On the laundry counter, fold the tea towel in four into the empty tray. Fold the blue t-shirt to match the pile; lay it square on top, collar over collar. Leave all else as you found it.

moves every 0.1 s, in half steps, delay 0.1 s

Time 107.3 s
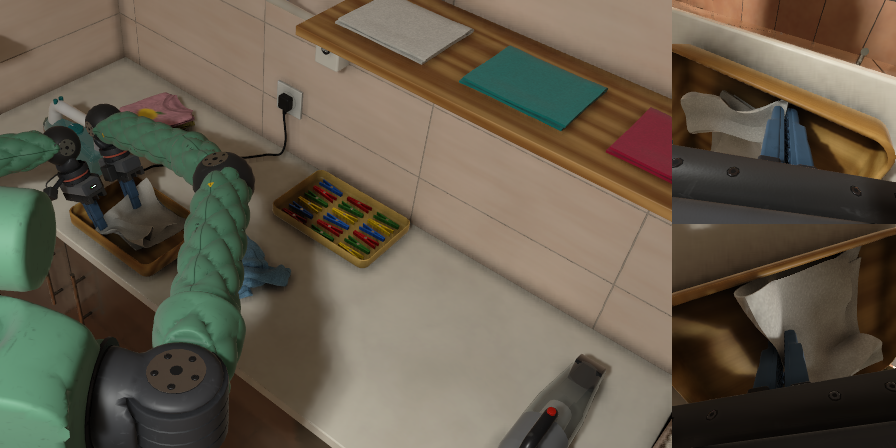C543 R403831607530590468570457443004e465743530 L387831587537590476430544556002e274756517

R504496498500500500500
hold
L501498497
hold
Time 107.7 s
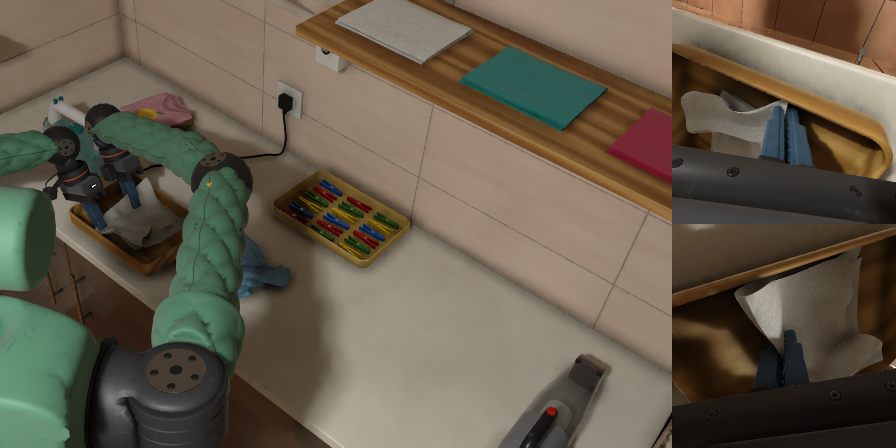C543 R403831607530590468570456443004e465743530 L387831587537590476430544556002e274756517

R504498498500500500520 L502498495498502501522
L502498495
hold
hold
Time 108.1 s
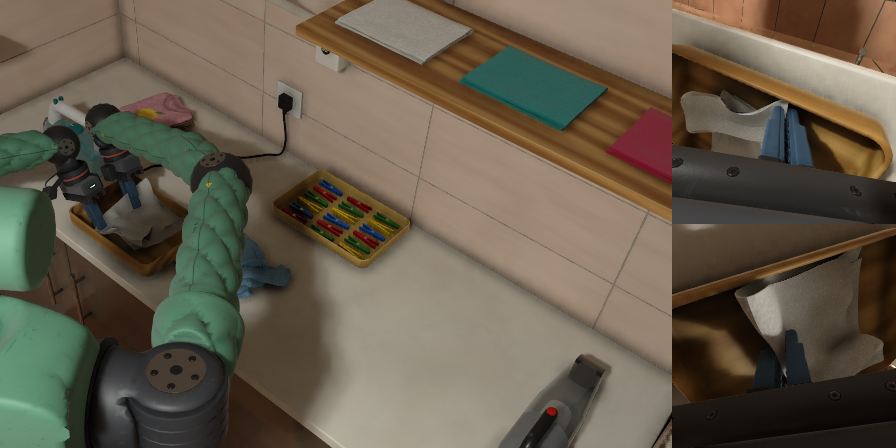C543 R403831608530590468570456443024e465743530 L387831587537590475430544557015e274756517

hold
hold
hold
hold
